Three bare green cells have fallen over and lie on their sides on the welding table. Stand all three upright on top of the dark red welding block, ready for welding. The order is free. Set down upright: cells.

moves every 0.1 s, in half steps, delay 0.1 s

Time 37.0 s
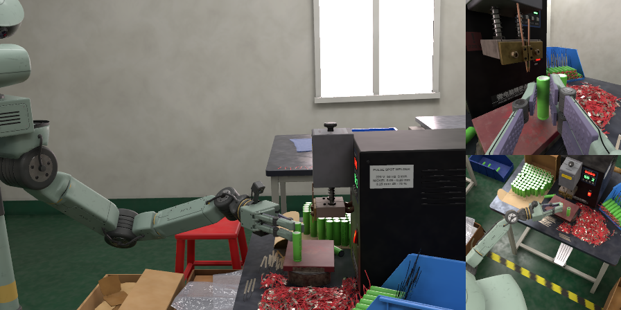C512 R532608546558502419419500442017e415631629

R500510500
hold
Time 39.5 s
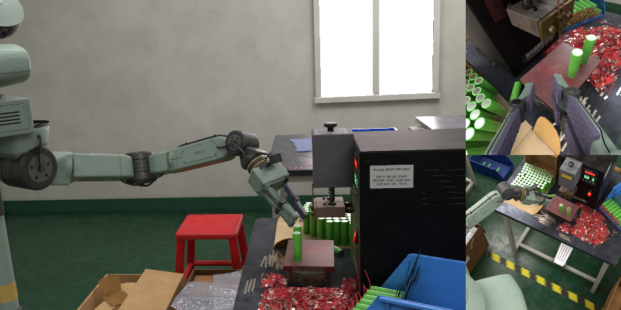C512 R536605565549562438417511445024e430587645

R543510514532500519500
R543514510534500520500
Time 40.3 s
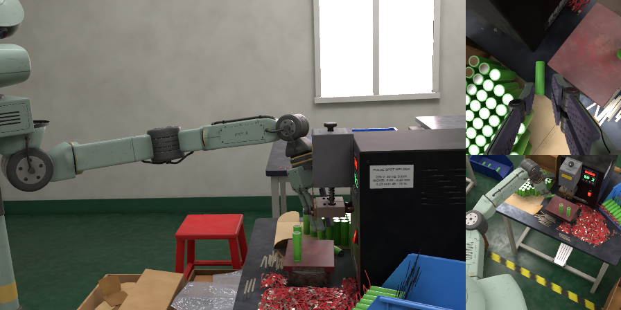C512 R553613570524594475413510452024e455566614

R508514503
R504506500
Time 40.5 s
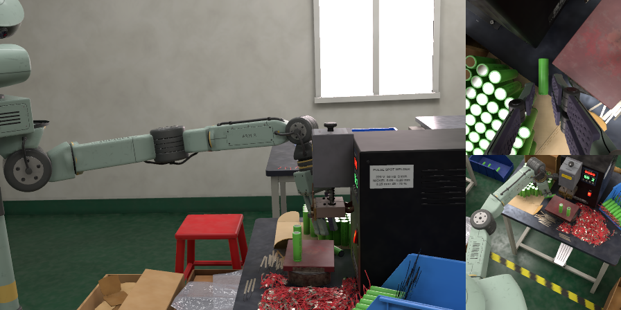C512 R555616570520597484412510453024e458565606

R502502500502500500500
hold
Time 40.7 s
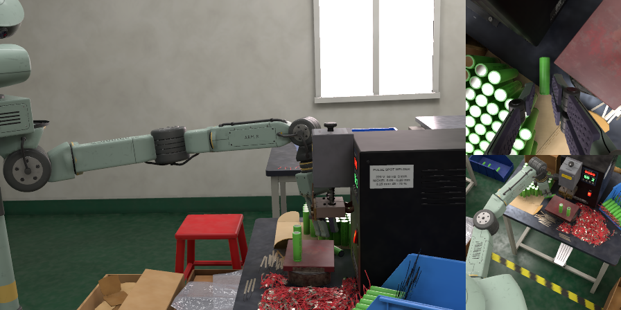C512 R556617571518597487412510454024e458565604

hold
R500512500
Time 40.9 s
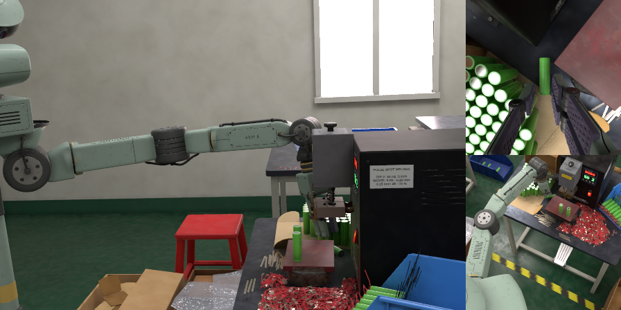C512 R556617570518598487412510454024e458565604

R502524498
R504536496
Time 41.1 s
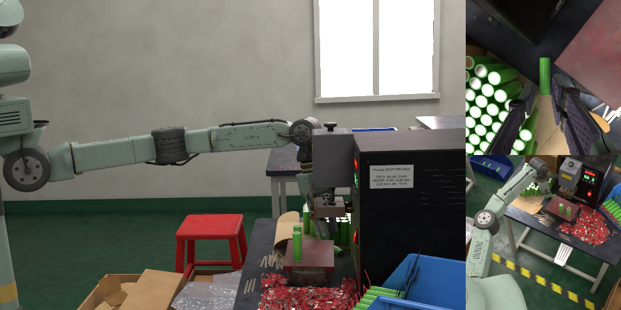C512 R556617571518598487412510454024e458566604

R505536494498498500500
R502528496
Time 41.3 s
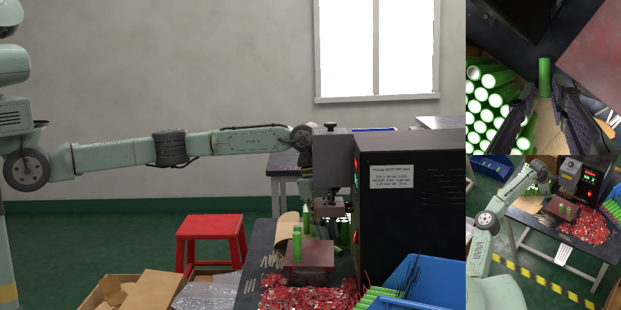C512 R556621570518598487412510454024e459568603

R502518498500500498500
Re500494500
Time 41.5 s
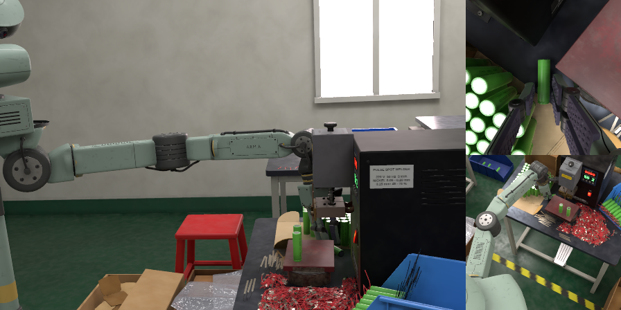C512 R556625570518598487412510453024e459569603

hold
hold
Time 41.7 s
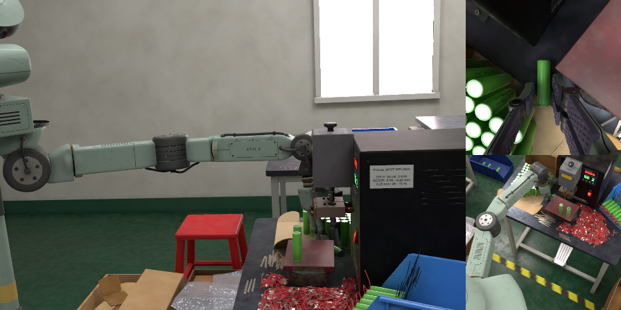C512 R557626569518597487412511453024e459570603

R500502500500500500476
hold
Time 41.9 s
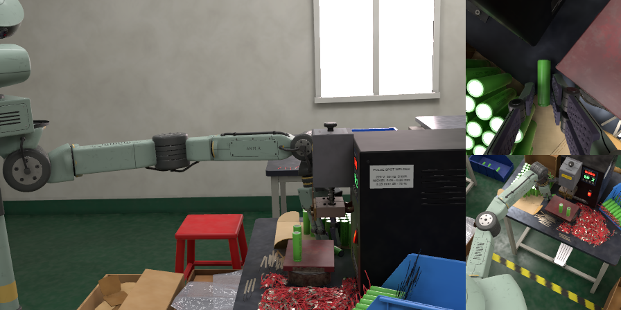C512 R557626570519597487412511453024e459569603

hold
hold
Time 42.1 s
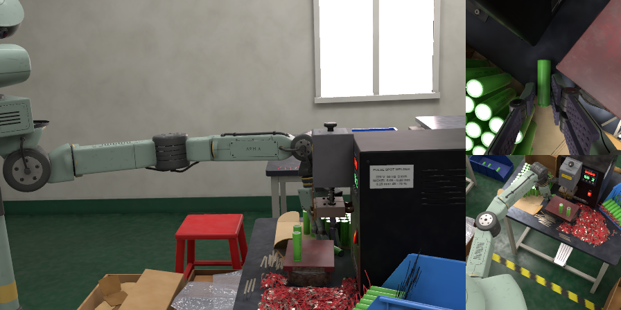C512 R557626570519597487412511453020e459569603

hold
hold
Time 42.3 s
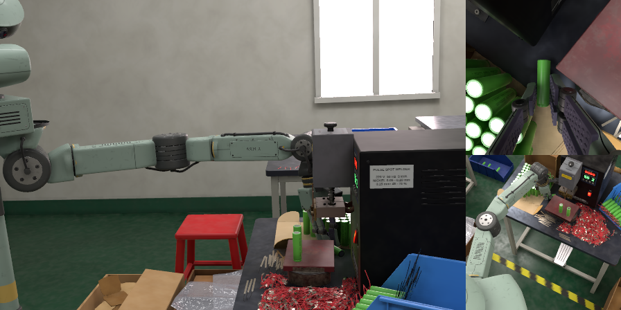C512 R557626570519597487412511453018e459569603

hold
hold
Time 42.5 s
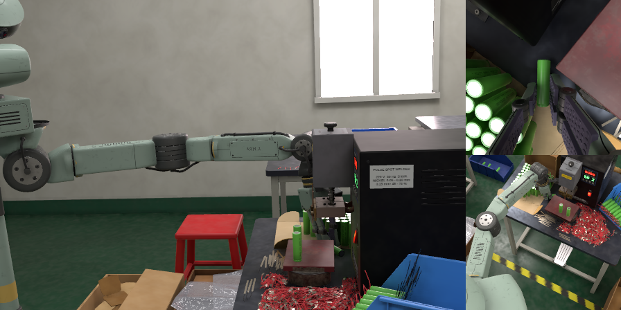C512 R557626570519597487412511453017e459569603

R500490502498500500500
R500478502498498500500
